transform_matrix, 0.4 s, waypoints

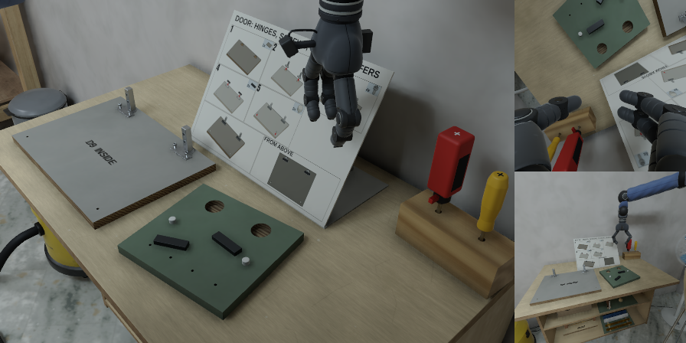R 653 -448 221, 0 1 -100, 87 50 0, 60, tips 0 -42 167, 15 40 169, -15 40 169. Base. Camera -70 -589 662, 76 28 -59, 33 -94 -1
matrix: -0.499 0.866 -0.001 0.653 0.866 0.499 0.010 -0.448 0.009 0.004 -1.000 0.221; gripper: 0.060; thumb: 0.000 -0.042 0.167; index: 0.015 0.040 0.169; middle: -0.015 0.040 0.169
base: 0.000 0.000 0.000

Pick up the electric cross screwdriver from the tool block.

matrix: -0.075 0.997 -0.001 0.665 0.997 0.075 0.002 -0.525 0.002 -0.001 -1.000 0.244; thumb: 0.000 -0.041 0.167; index: 0.015 0.041 0.169; middle: -0.015 0.041 0.169
